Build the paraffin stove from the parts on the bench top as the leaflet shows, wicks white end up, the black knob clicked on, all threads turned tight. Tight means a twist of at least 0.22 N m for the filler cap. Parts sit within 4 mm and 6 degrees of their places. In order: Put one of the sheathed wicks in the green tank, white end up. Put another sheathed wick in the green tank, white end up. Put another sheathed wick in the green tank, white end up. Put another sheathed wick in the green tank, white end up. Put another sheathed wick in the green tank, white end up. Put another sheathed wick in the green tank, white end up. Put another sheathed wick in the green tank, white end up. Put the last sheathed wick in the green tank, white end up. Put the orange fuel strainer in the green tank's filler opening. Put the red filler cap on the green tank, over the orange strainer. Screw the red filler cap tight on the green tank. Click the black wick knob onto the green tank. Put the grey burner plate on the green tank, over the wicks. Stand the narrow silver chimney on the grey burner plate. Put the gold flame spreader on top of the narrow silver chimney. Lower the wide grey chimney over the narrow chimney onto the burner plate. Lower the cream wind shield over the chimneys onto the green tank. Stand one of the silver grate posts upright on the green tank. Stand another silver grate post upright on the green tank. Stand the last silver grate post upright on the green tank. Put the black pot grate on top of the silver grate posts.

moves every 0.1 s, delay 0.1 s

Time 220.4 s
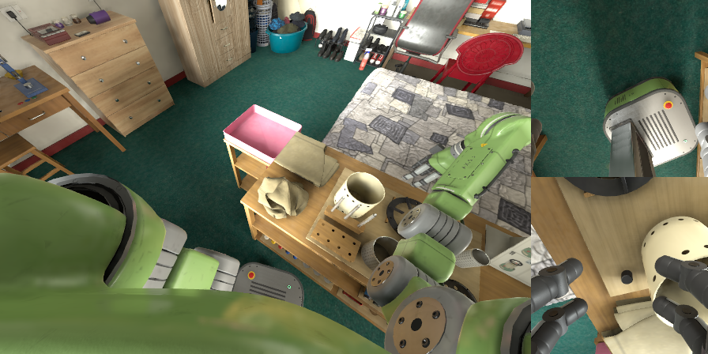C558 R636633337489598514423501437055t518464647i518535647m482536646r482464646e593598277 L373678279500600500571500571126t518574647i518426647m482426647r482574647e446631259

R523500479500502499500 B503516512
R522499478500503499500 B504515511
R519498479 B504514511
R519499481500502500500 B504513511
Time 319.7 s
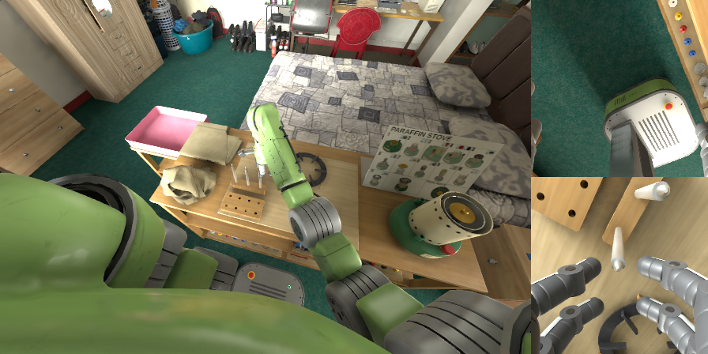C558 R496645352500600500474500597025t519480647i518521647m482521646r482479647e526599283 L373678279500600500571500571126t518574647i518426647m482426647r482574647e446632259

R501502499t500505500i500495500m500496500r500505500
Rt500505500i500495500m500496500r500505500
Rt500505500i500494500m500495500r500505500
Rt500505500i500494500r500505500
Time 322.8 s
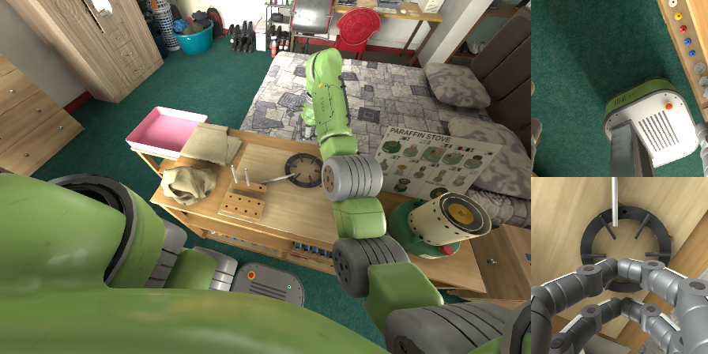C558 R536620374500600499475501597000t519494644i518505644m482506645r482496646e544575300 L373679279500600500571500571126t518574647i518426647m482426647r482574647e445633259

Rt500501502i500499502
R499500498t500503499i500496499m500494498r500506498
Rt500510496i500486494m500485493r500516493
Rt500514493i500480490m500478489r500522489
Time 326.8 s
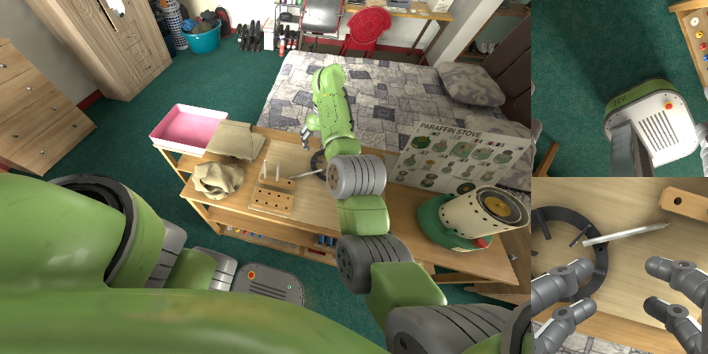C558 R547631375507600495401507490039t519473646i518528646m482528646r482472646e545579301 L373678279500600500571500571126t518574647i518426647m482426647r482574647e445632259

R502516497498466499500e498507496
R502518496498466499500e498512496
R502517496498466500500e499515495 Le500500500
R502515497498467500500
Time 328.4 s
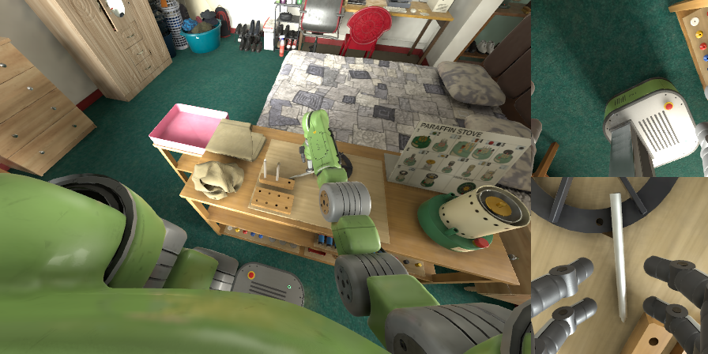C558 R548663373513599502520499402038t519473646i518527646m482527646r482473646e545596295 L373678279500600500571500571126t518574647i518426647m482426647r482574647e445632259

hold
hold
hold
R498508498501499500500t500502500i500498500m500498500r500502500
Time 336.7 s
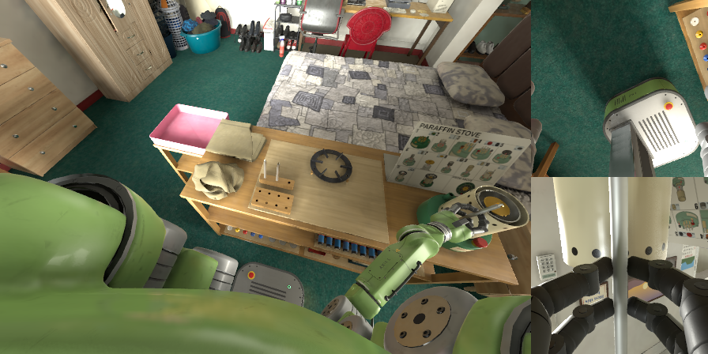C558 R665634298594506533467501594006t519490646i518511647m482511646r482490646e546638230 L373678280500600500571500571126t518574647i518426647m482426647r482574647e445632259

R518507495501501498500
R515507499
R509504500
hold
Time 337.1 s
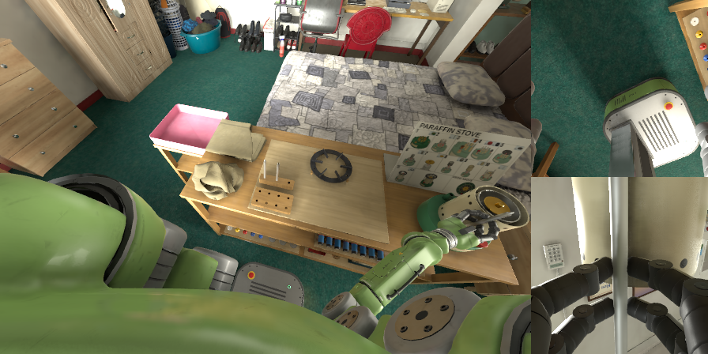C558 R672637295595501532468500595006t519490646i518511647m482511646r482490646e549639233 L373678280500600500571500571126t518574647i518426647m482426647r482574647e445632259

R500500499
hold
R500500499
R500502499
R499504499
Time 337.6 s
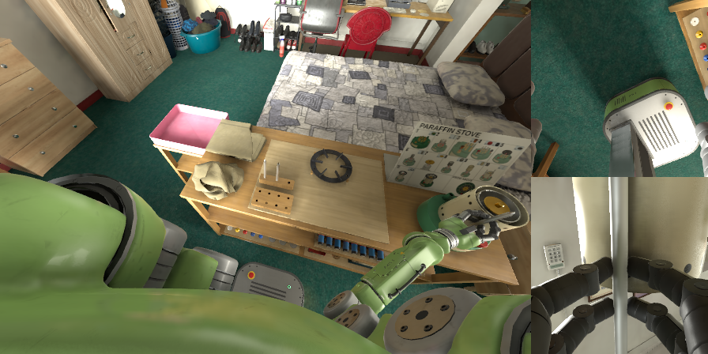C558 R674637295595501532468501595006t519490646i518511647m482511646r482490646e550639233 L373678280500600500571500571126t518574647i518426647m482426647r482574647e445632259

R499505499
R499505500
R500505500
R500506499
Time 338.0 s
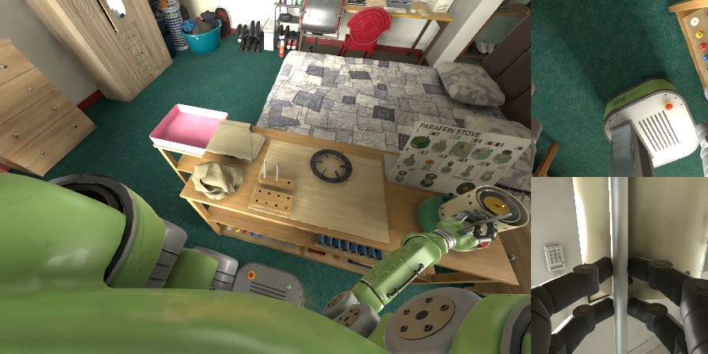C558 R674640295595501532468501595006t519490646i518511647m482511646r482490646e550640233 L373678280500600500571500571126t518574647i518426647m482426647r482574647e445632259

R500505499
R499505499
R499506499
R500504499
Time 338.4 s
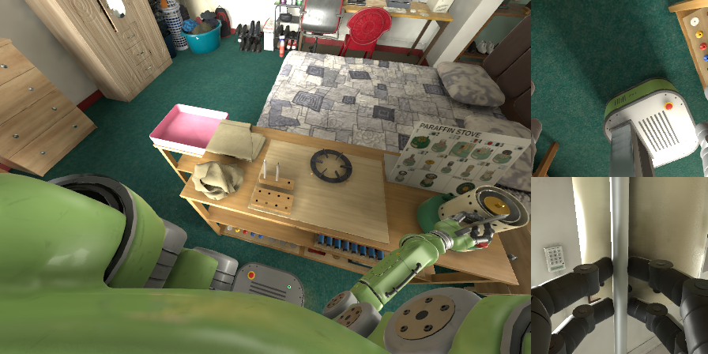C558 R674642295595501532468501595006t519490646i518512647m482511646r482489646e550640233 L373678280500600500571500571126t518574647i518426647m482426647r482574647e445632259

R500504499
hold
R500501499
hold
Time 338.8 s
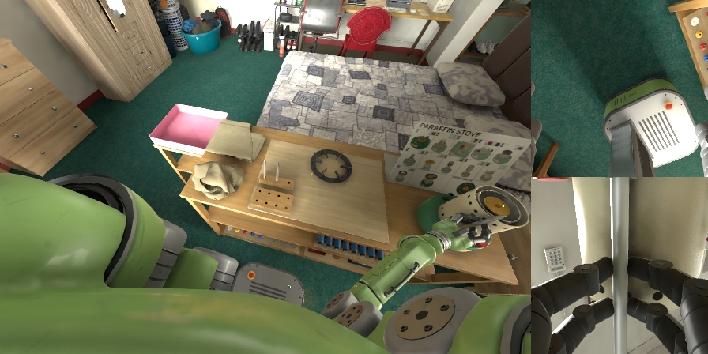C558 R674644295595501532468501595006t519490646i518512647m482511646r482489646e550641233 L373678280500600500571500571126t518574647i518426647m482426647r482574647e445632259

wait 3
R499500499
R498501499
hold
hold
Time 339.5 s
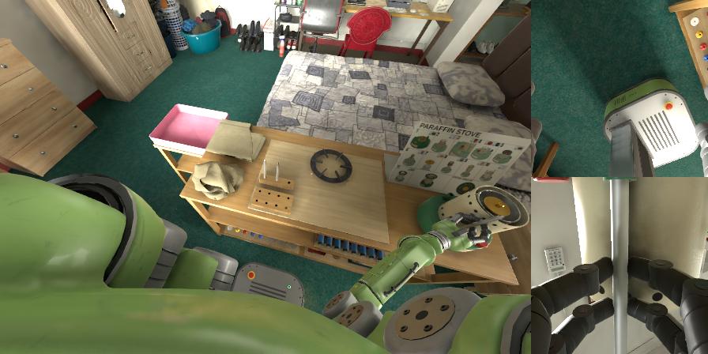C558 R673644295595501532468500595006t519490646i518512647m482511646r482489646e550641233 L373678280500600500571500571126t518574647i518426647m482426647r482574647e445632259

hold
R500504499
R500508499
R500510499
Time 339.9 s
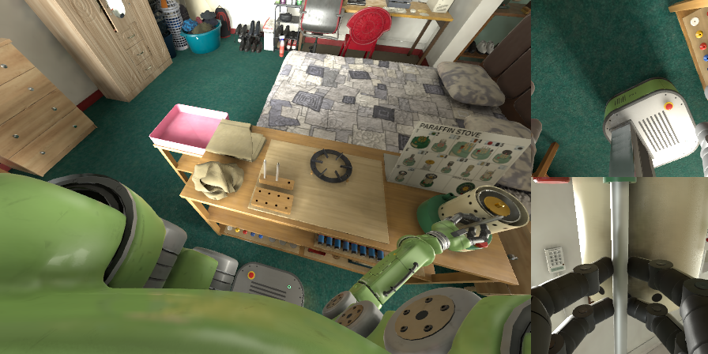C558 R673645295595501532468500595006t519490646i518512647m482511646r482489646e550641233 L373678280500600500571500571126t518574647i518426647m482426647r482574647e445632259

R499511499
R499511499
R499511499
hold
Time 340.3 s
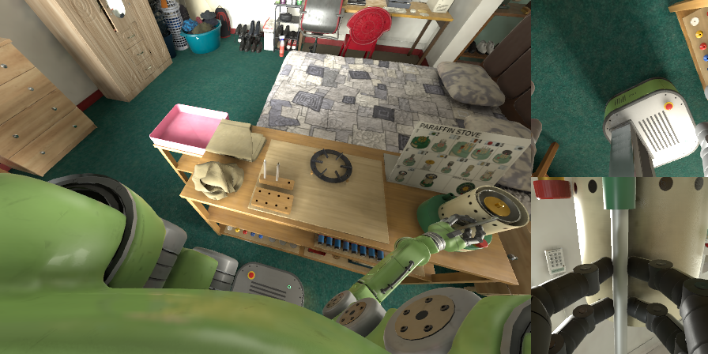C558 R674649295595500532468500595006t519490646i518512647m482511646r482489646e550641233 L373678280500600500571500571126t518574647i518426647m482426647r482574647e445632259

hold
R499504498
hold
hold
R500500499500500500500
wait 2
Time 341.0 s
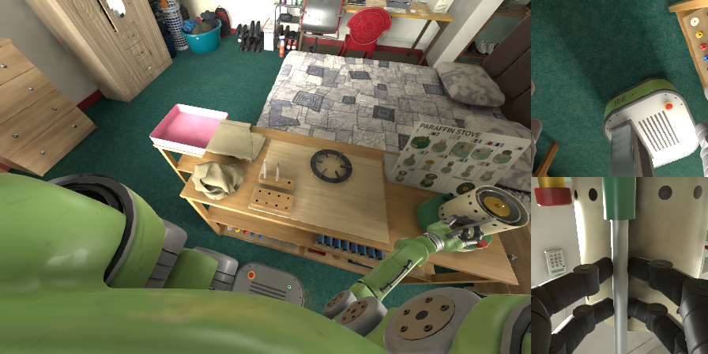C558 R674650295595500532468501595006t518490646i518512647m482511646r482489646e551641233 L373678280500600500571500571126t518574647i518426647m482426647r482574647e445632259

R500500499
hold
Rt500517492i500471484m500474486r500523489
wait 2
Rt500516493i500473485m500475487r500522490
Rt500508497i500486494m500488495r500511496
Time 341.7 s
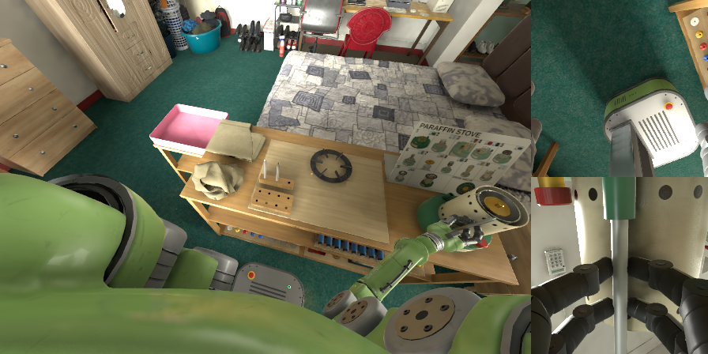C558 R674650295595500532468501595006t519490646i518512647m482511646r482489646e550641233 L373678280500600500571500571126t518574647i518426647m482426647r482574647e445632259

Rt500500499i500500501m500500501r500501500
Rt500499500i500501500m500501500r500499500
Rt500499500i500501500m500501500r500499500
Rt500498500i500501499m500501499r500498499
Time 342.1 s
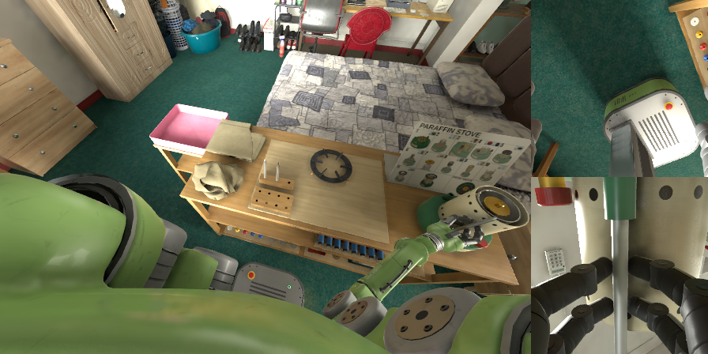C558 R674650295595500532468500595010t519488647i518514648m482513647r482487647e550641233 L373678280500600500571500571126t518574647i518426647m482426647r482574647e445632259

Rt500497499i500502499m500503499r500497499
Rt500491500i500509499m500509499r500491500
Ri500508499m500508500r500493500
Ri500505500r500495501
Rm500502500
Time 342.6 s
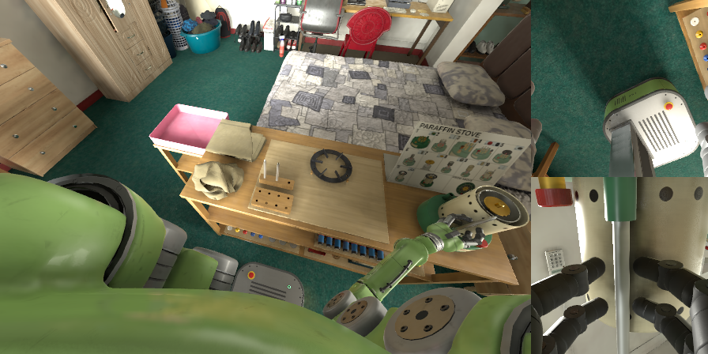C558 R674650295595500532468501595021t519482646i518519647m482518646r482482646e550641233 L373678280500600500571500571126t518574647i518426647m482426647r482574647e445632259

hold
hold
hold
hold
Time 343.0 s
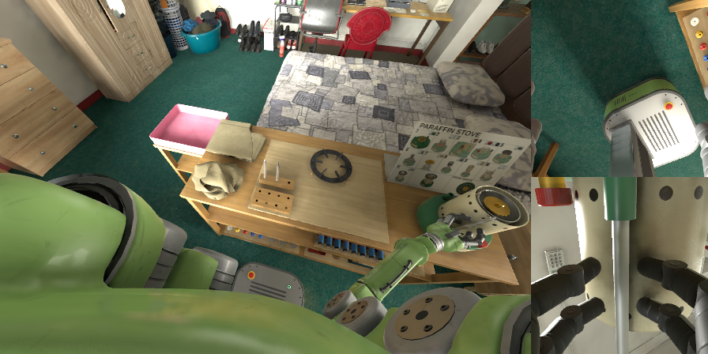C558 R674650295595500532468501595027t519479647i518522647m482522646r482479647e550641233 L373678280500600500571500571126t518574647i518426647m482426647r482574647e445632259

hold
hold
R488500496500500501500t500496500i500504500m500504500r500495500
R475501494t500493500i500506500m500506500r500493500
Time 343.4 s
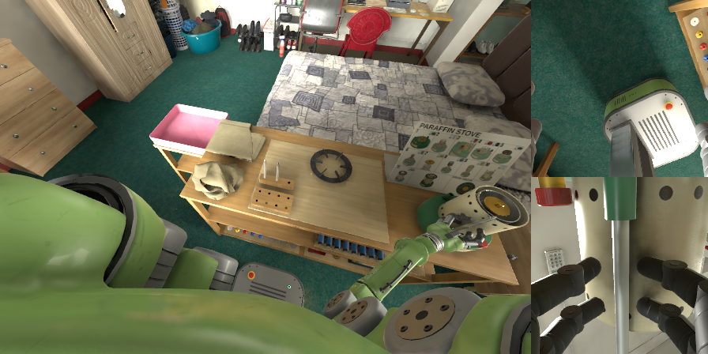C558 R673650295595500532468501595027t519478647i518522647m482522646r482479647e550641233 L373678280500600500571500571126t518574647i518426647m482426647r482574647e445632259

R465500499499500503500t500494500i500506500
R461497508498501506500
R453496520497501510500
R446498531496500514500
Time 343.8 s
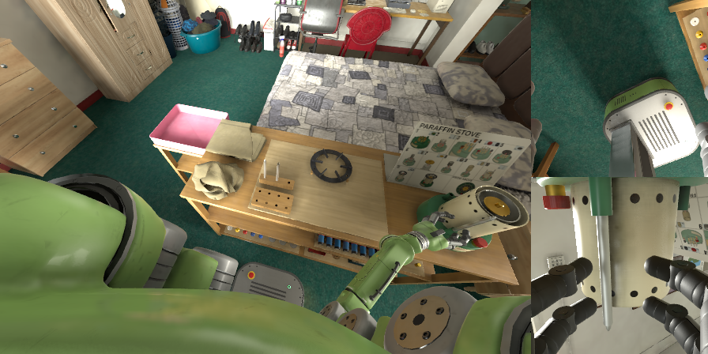C558 R658650297595507530469500595040t519472647i518528647m482527646r482472647e542641227 L373678280500600500571500571126t518574647i518426647m482426647r482574647e445632259

R443499536495500516500
R442499537495500516500
R441498537495500517500
R440497537495500518500
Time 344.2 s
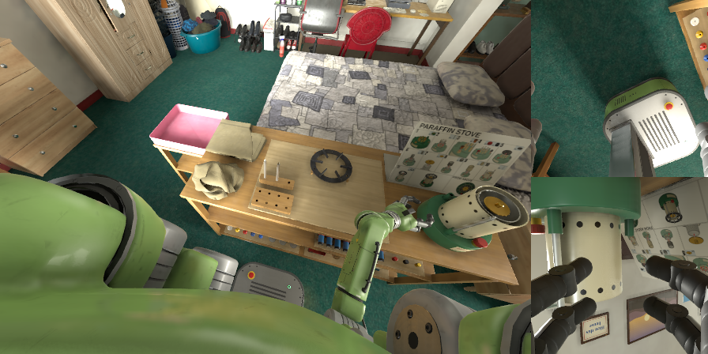C558 R633649311591530529470500595040t519472647i518528647m482528646r482472647e543639223 L373678280500600500571500571126t518574647i518426647m482426647r482574647e445632259

R440496535495500519500
R440495533494501520500
R438494530494501519500
R436492526495501518500
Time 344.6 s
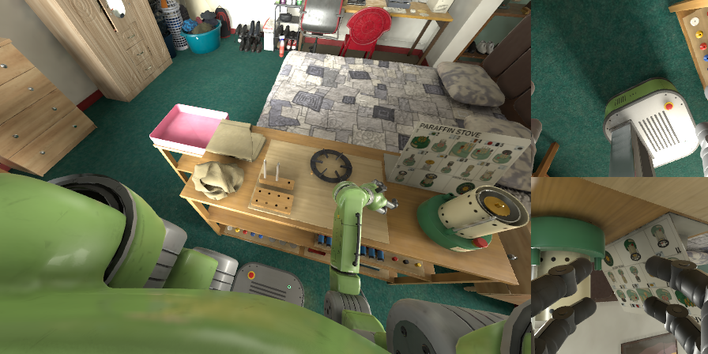C558 R607648326580555525471500596040t519472647i518528647m482528646r482472647e548638235 L373678280500600500571500571126t518574647i518426647m482426647r482574647e445632259

R435487517496501517500
R435483510495501517500
R436482512495501518500
R436483519495501520500
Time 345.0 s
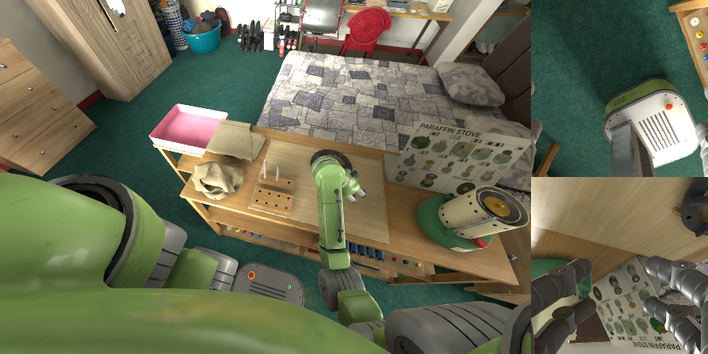C558 R578644332564574520471499596040t519472647i518528647m482528646r482472647e546633250 L373678280500600500571500571126t518574647i518426647m482426647r482574647e445632259

R438484526494501522500
R440485530493501523500
R442485531494501522500
R442485531494501521500
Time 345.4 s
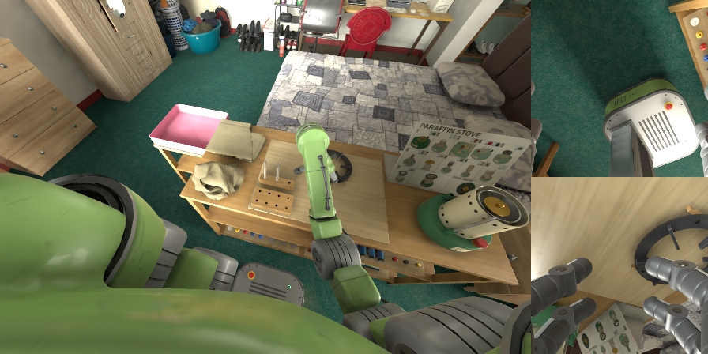C558 R551638343539591511473500596040t519472647i518528647m482528646r482472647e541618267 L373678279500600500571500571126t518574647i518426647m482426647r482574647e446632259

R442485532495501521500
R444486531495501520500e489465539
R450491528496501519500e491472534
R459496523497501517500e494481527
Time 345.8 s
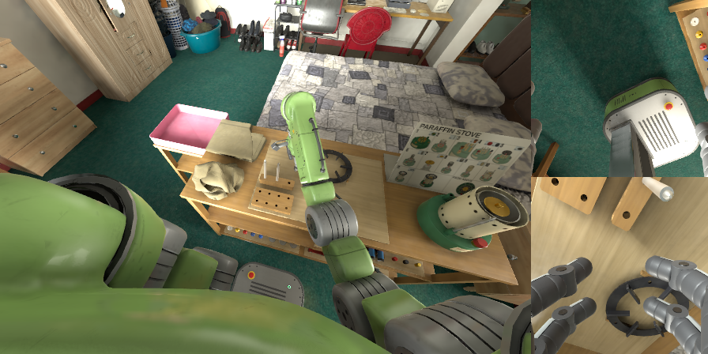C558 R528634355516599503474501596040t519472647i518528647m482528646r482472647e536600283 L373679280500600500571500571126t518574647i518426647m482426647r482574647e446632259

R474505515499501511500e496493516
R487509508
R495508502
hold
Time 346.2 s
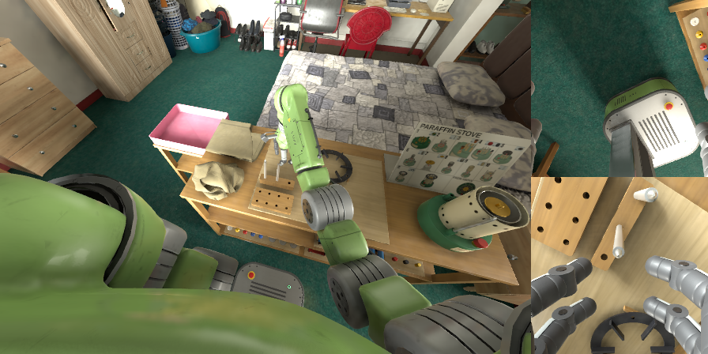C558 R515636362500600499474501597040t519472647i518528647m482528646r482472647e533595291 L373679279500600500571500571126t518574647i518426647m482426647r482574647e446632259

hold
hold
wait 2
R502499499
R503498499
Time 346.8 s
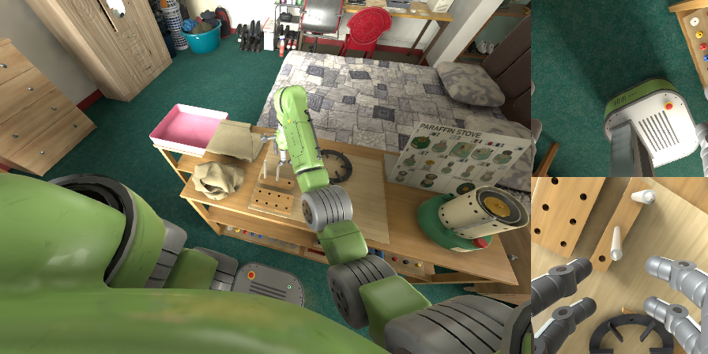C558 R515637362500600500475500597040t519472647i518528647m482528646r482472647e533596291 L373679279500600500571500571126t518574647i518426647m482426647r482574647e446632259

hold
hold
hold
R502507498t500505500i500495500m500496500r500506500
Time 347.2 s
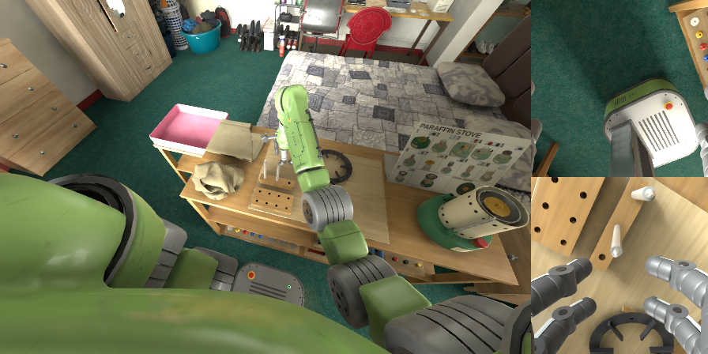C558 R515636363500600500475500597040t519472647i518528647m482528646r482472647e533596291 L373679279500600500571500571126t518574647i518426647m482426647r482574647e446632259

R503516497
R502520497t500505500i500495500m500496501r500506500
R501519498t500505500i500495500m500496501r500506500
R501517498t500505500i500495500m500495500r500506500
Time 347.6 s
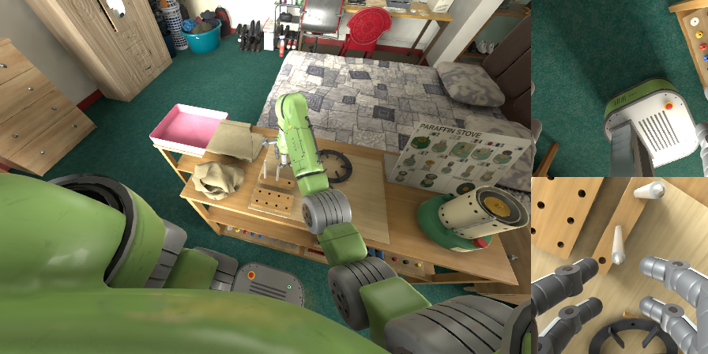C558 R516642362500600500475500597031t519477647i518524647m482524646r482477647e534600290 L373679279500600500571500571126t518574647i518426647m482426647r482574647e446632259

R501514499t500505500i500495500m500494500r500506500
R501508499t500505500i500495500m500494500r500506500
Rt500505500i500495500m500494500r500506500
Rt500505500i500495500m500494500r500506500
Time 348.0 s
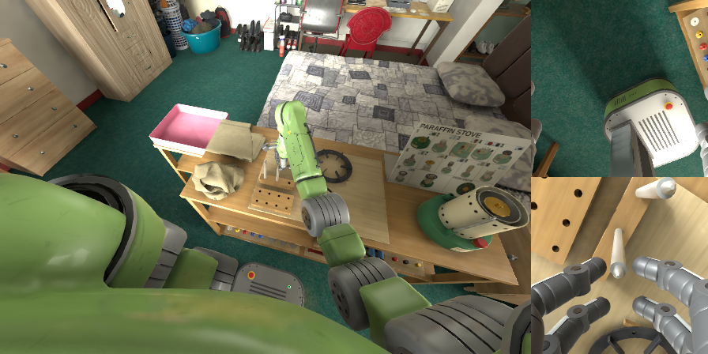C558 R516648362500600500475500597018t519484647i518517647m482518647r482485647e534603289 L373679279500600500571500571126t518574647i518426647m482426647r482574647e446632259

Rt500505500i500495500m500494500r500506500
Rt500505500i500495500m500494500r500506500
Rt500505500i500494500m500494500r500506500
Rt500500499i500499499m500494499r500505499
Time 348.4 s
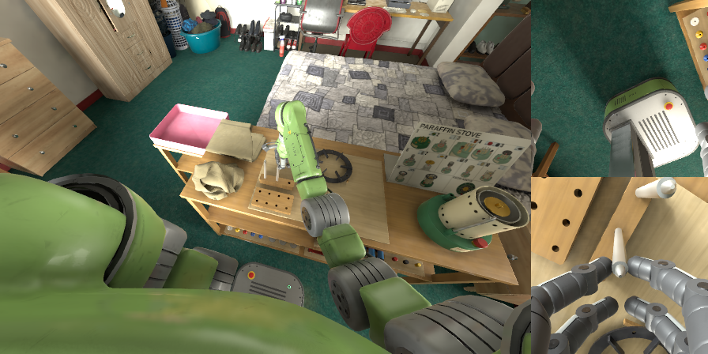C558 R516648362500600500475500597009t519489647i518513647m482511647r482492647e534604289 L373679279500600500571500571126t518574647i518426647m482426647r482574647e446632259

Rt500502499i500496499m500498499r500502499
Rt500509496i500488495m500491495r500509495
Rt500515494i500480491m500483491r500517491
Rt500518491i500475487m500478488r500522487
R500499498t500517492r500521488
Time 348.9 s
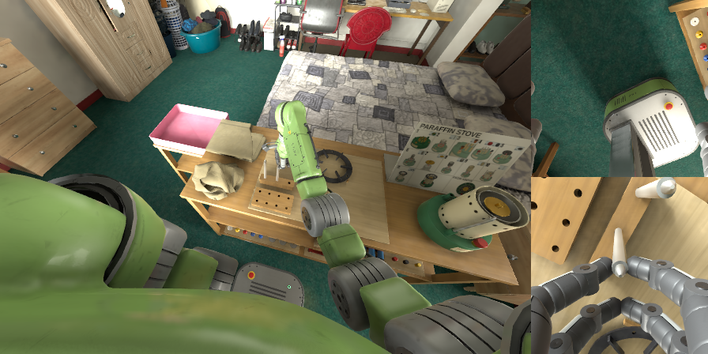C558 R516648362500600500475500597007t519490647i518512647m482507646r482495646e534604289 L373679279500600500571500571126t518574647i518426647m482426647r482574647e446632259

R500497498
R501490499t500514494i500479490m500483491r500517491
R501481499t500509496i500486494m500490495r500511495
R501472499t500507497i500488495m500492496r500509496
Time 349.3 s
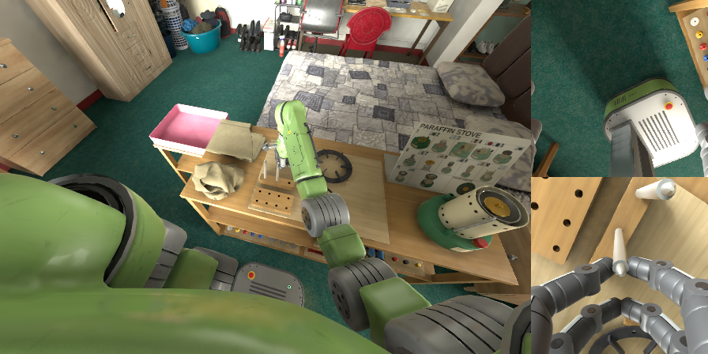C558 R516647362500600500475500597005t519491646i518512647m482506645r482496645e534603289 L373679279500600500571500571126t518574647i518426647m482426647r482574647e446632259

R501468498t500509497i500487495m500490496r500510496
R501473499t500510495i500484493m500488494r500512494
R501482499t500512494i500482492m500485493r500515492e499483502 Le500501500
R500491499t500514493i500480491m500483492r500517491
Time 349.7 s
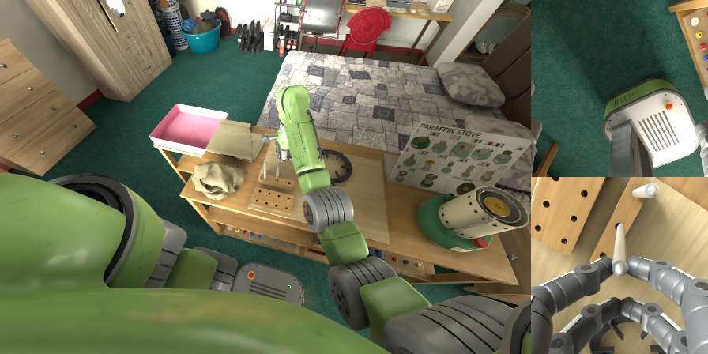C558 R516635362500600501475499597006t519490647i518512647m482507646r482496646e534596290 L373679279500600500571500571126t518574647i518426647m482426647r482574647e446632259

Rt500515493i500477489m500481490r500519490
Rt500516492i500475488m500479489r500521488
R501499498
hold
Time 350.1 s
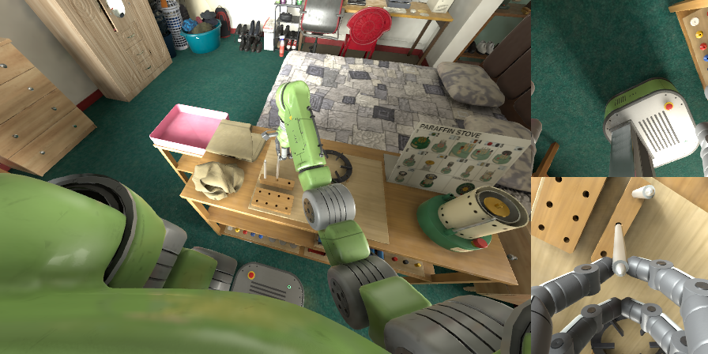C558 R516633362500600500475500597005t519490646i518512647m482506645r482496646e534594290 L373679279500600500571500571126t518574647i518426647m482426647r482574647e446633259

Ri500476488 B500499500
B504492500
B511479500
B518466500
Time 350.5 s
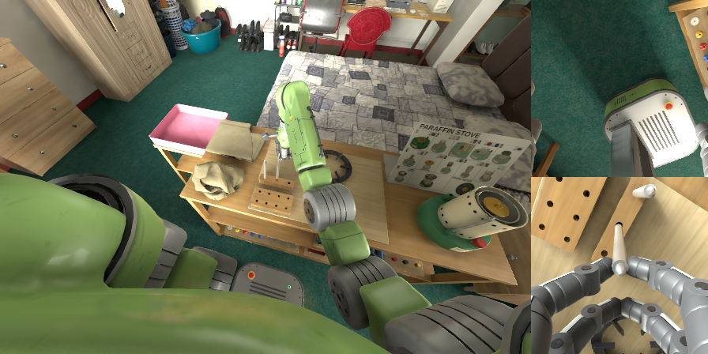C558 R516633362500600500475500597005t519490646i518512647m482506645r482496646e535594290 L373679279500600500571500571126t518574647i518426647m482426647r482574647e447633259

B523456499
B525451499
B525452499
B521460500
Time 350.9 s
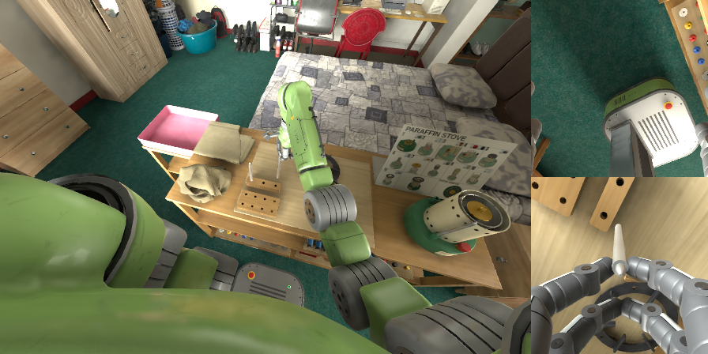C558 R517633362500600500475500597005t519490646i518512647m482506645r482496646e539594291 L375679279500600500571500571126t518574647i518426647m482426647r482574647e451633259

B515472500
B507487500
hold
hold
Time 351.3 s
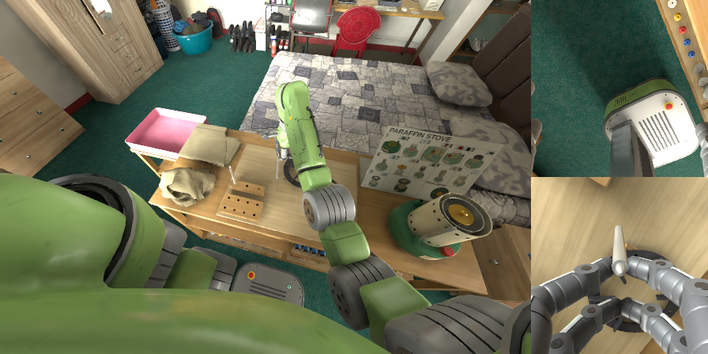C558 R514633362499600500475500597005t519490646i518512647m482506645r482496646e530594289 L371678279499600500570501571126t518574647i518426647m482426647r482574647e442633258

hold
hold
hold
hold
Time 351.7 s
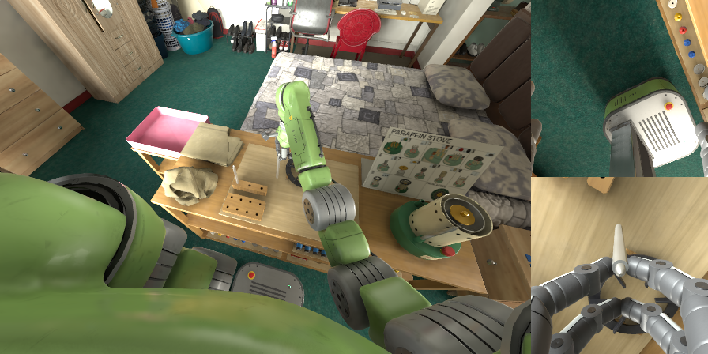C558 R516633362500600500475500597005t519490646i518512647m482506645r482496646e535594291 L374679279500600500571500571126t518574647i518426647m482426647r482574647e447633259

hold
hold
hold
R512495501e506493500 Le500501500
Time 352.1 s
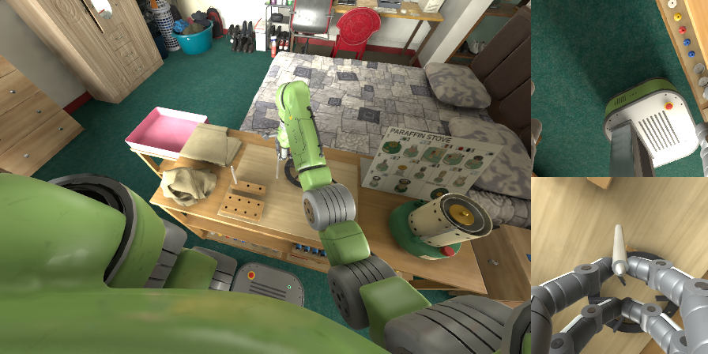C558 R515633362500600500475500597005t519490646i518512647m482506645r482496646e533594290 L373679279500600500571500571126t518574647i518426647m482426647r482574647e445633259

R527491503e512490502
R544487505e519487503 Le500500500
R555484506e524484503 Le499501500
R562480505500501500500
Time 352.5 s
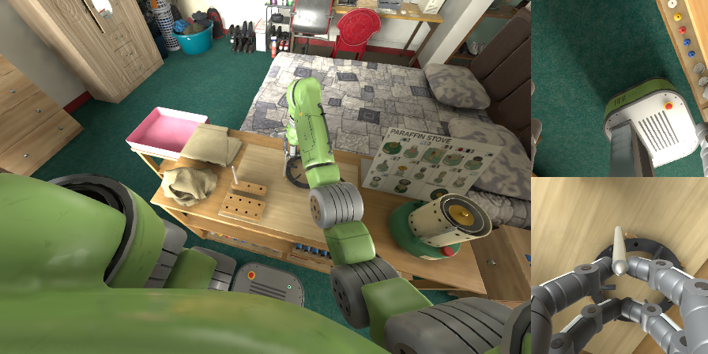C558 R526631364500600500475500597005t519490646i518512647m482506645r482496646e539591291 L373680279500600500571500571126t518574647i518426647m482426647r482574647e446633259

R565478503
R566478500
R566478498
R567479495
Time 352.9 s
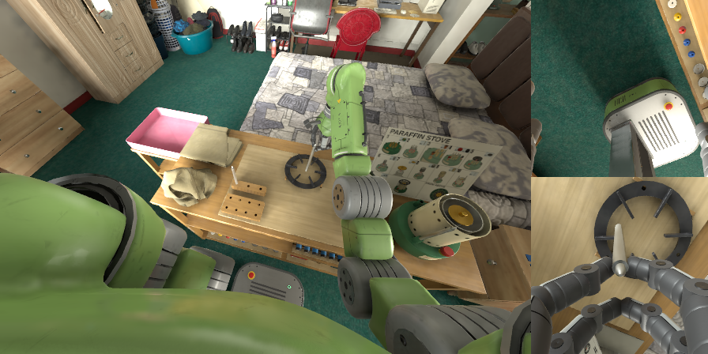C558 R553623366499600500475500597005t519490646i518512647m482506645r482496646e550584292 L373680279500600500571500571126t518574647i518426647m482426647r482574647e445634259

R567478493
R567478490500501499500
R566479487
R565479483
